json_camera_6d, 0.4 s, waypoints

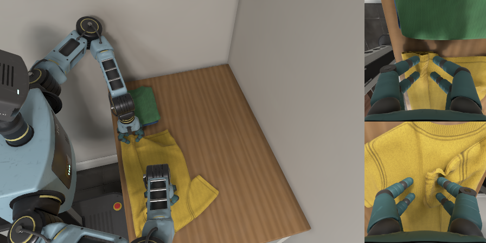R -73 288 1021, -1 57 82, -97 20 -14, 44, tips 18 -30 131, 19 30 131, -19 30 131, -19 -30 131. L -211 65 1171, -1 57 82, 97 -19 14, 24, tips 18 22 130, 19 -18 130, -19 -19 130, -19 18 130. Base. Camera 1033, 1 -57 -82
{"right": {"position": [-0.073, 0.288, 1.021], "rotation": [0.245, 0.796, -0.554, -0.970, 0.197, -0.145], "gripper": 0.044, "thumb": [0.018, -0.030, 0.131], "index": [0.019, 0.030, 0.131], "middle": [-0.019, 0.030, 0.131], "ring": [-0.019, -0.030, 0.131]}, "left": {"position": [-0.211, 0.065, 1.171], "rotation": [-0.241, -0.797, 0.554, 0.970, -0.193, 0.145], "gripper": 0.024, "thumb": [0.018, 0.022, 0.130], "index": [0.019, -0.018, 0.130], "middle": [-0.019, -0.019, 0.130], "ring": [-0.019, 0.018, 0.130]}, "base": [0.000, 0.000, 0.000]}

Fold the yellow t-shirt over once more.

{"right": {"position": [-0.073, 0.288, 1.019], "rotation": [0.244, 0.795, -0.556, -0.970, 0.190, -0.153], "gripper": 0.044, "thumb": [0.018, -0.030, 0.131], "index": [0.019, 0.030, 0.131], "middle": [-0.019, 0.031, 0.131], "ring": [-0.019, -0.031, 0.131]}, "left": {"position": [-0.211, 0.062, 1.167], "rotation": [-0.241, -0.797, 0.554, 0.971, -0.188, 0.150], "gripper": 0.034, "thumb": [0.018, 0.025, 0.131], "index": [0.019, -0.025, 0.131], "middle": [-0.019, -0.026, 0.132], "ring": [-0.019, 0.025, 0.131]}, "base": [0.000, 0.000, 0.000]}
